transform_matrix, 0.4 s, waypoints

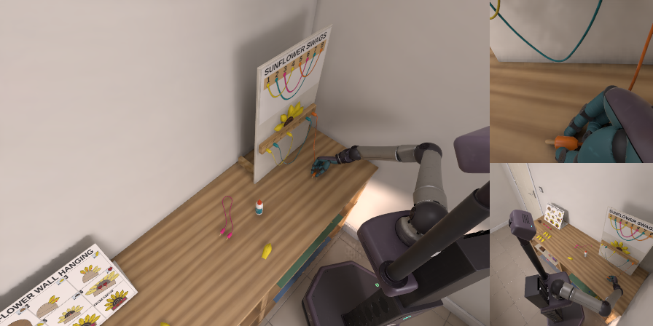R 581 134 813, -40 60 -69, 83 56 0, 4, tips 16 34 125, 16 63 126, 6 43 74, -10 40 66, -21 39 60. Base. Camera -259 686 2096, 61 -12 -79, -20 -98 -1
matrix: -0.386 0.829 -0.404 0.581 0.572 0.559 0.600 0.134 0.724 0.000 -0.690 0.813; gripper: 0.004; thumb: 0.016 0.034 0.125; index: 0.016 0.063 0.126; middle: 0.006 0.043 0.074; ring: -0.010 0.040 0.066; little: -0.021 0.039 0.060
base: 0.000 0.000 0.000

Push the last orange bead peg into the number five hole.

matrix: -0.394 0.822 -0.412 0.579 0.567 0.570 0.595 0.133 0.724 0.001 -0.690 0.833; gripper: 0.000; thumb: 0.016 0.043 0.122; index: 0.017 0.050 0.123; middle: 0.006 0.043 0.071; ring: -0.010 0.040 0.063; little: -0.021 0.039 0.057
base: 0.000 0.000 0.001
